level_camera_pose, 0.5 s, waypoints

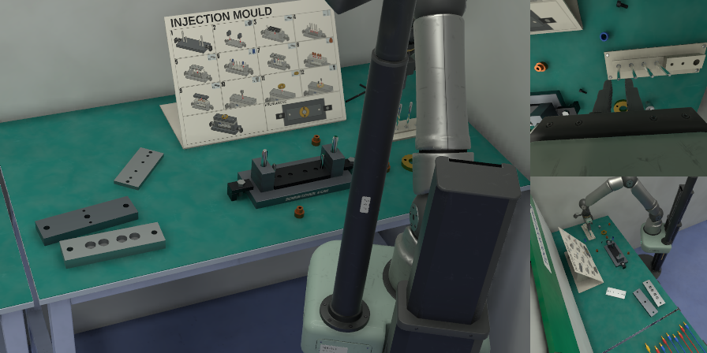R 370 1059 1724, 0 100 0, 92 0 39, 19. Base. Camera 1173, 4 61 79, 100 -7 0
R593765681500600500592500539019 B500500500

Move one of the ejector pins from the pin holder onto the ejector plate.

R593774681
